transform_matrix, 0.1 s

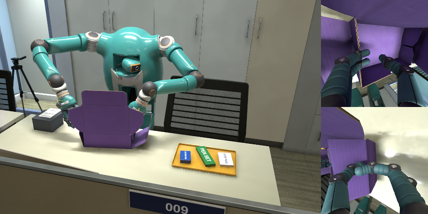R 553 -153 97, 23 48 -85, 9 -88 -47, 21, tips 0 -33 145, 12 -23 106, -12 33 147. L 516 96 84, 9 -48 -87, 6 -87 49, 20, tips 0 19 146, 12 -18 147, -12 -18 147. Base. Camera 1747 442 762, -90 -13 -41, -15 99 2
right matrix: 0.970 0.086 0.228 0.553 -0.033 -0.879 0.475 -0.153 0.241 -0.469 -0.850 0.097; gripper: 0.021; thumb: 0.000 -0.033 0.145; index: 0.012 -0.023 0.106; middle: -0.012 0.033 0.147
left matrix: 0.994 0.061 0.093 0.516 0.098 -0.871 -0.481 0.096 0.052 0.487 -0.872 0.084; gripper: 0.020; thumb: 0.000 0.019 0.146; index: 0.012 -0.018 0.147; middle: -0.012 -0.018 0.147
base: 0.000 0.000 0.000

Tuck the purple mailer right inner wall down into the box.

right matrix: 0.959 0.086 0.271 0.550 -0.049 -0.889 0.456 -0.115 0.280 -0.450 -0.848 0.092; gripper: 0.022; index: 0.012 -0.022 0.099; middle: -0.012 0.032 0.146
left matrix: 0.995 0.064 0.082 0.516 0.096 -0.868 -0.486 0.097 0.040 0.492 -0.870 0.075; gripper: 0.028; index: 0.012 -0.033 0.150; middle: -0.012 -0.020 0.147
